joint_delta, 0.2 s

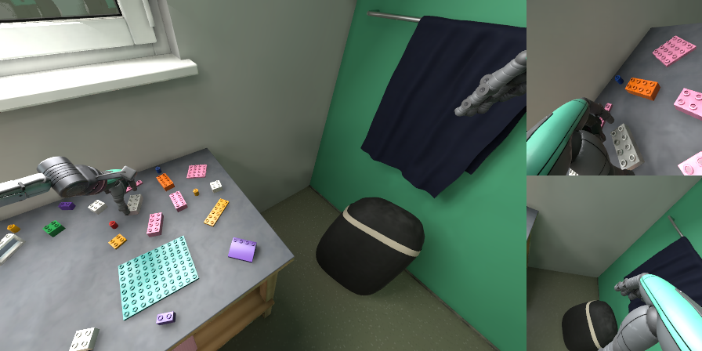R joints 64 110 -19 129 104 -76 32, 396 -339 377, 0 0 -100, 100 0 0, 96, tips 15 -12 123, 21 106 124, 4 106 125, -13 107 122, -28 104 102. L joints 90 68 -99 96 51 -44 55, 592 355 37, 0 0 -100, -99 -14 0, 51, tips 15 -1 125, 15 -92 126, 6 -44 74, -10 -40 67, -22 -39 60. Torso joints 171. Base. Head -4 32. Camera 185 -6 515, 71 -6 -70, -7 -100 2

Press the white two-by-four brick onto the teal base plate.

R501501500500500500500500 L476489497484475521520499t500500500i500500500m501500500r500500500l500500500 B500500500
